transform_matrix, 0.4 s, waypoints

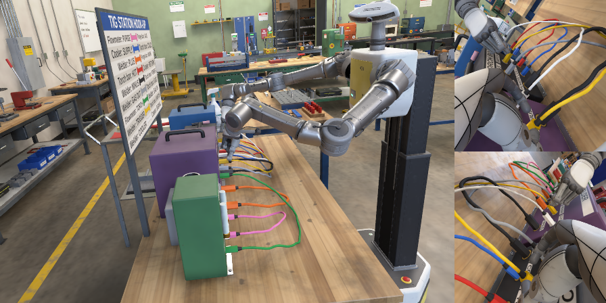R 753 -67 150, 29 -1 -96, 2 100 -1, 15, tips 16 29 122, 19 73 123, 7 47 72, -11 45 64. L 755 205 148, 30 1 -95, -1 100 1, 15, tips 16 -29 122, 18 -73 123, 7 -47 73, -11 -45 64. Base. Camera 772 1439 650, -1 -93 -36, -99 5 -9
right matrix: -0.957 0.022 0.288 0.753 0.019 1.000 -0.012 -0.067 -0.288 -0.005 -0.958 0.150; gripper: 0.015; thumb: 0.016 0.029 0.122; index: 0.019 0.073 0.123; middle: 0.007 0.047 0.072; ring: -0.011 0.045 0.064
left matrix: -0.953 -0.008 0.303 0.755 -0.005 1.000 0.010 0.205 -0.304 0.008 -0.953 0.148; gripper: 0.015; thumb: 0.016 -0.029 0.122; index: 0.018 -0.073 0.123; middle: 0.007 -0.047 0.073; ring: -0.011 -0.045 0.064
base: 0.000 0.000 0.000

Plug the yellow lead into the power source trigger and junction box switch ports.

right matrix: -0.959 -0.026 0.281 0.688 -0.027 1.000 0.000 -0.069 -0.280 -0.007 -0.960 0.194; gripper: 0.016; thumb: 0.016 0.028 0.122; index: 0.017 0.074 0.123; middle: 0.007 0.047 0.079; ring: -0.011 0.044 0.070
left matrix: -0.955 0.037 0.293 0.689 0.038 0.999 -0.005 0.208 -0.293 0.006 -0.956 0.194; gripper: 0.016; thumb: 0.016 -0.028 0.122; index: 0.018 -0.073 0.124; middle: 0.007 -0.047 0.079; ring: -0.011 -0.044 0.070
base: -0.001 0.000 0.000
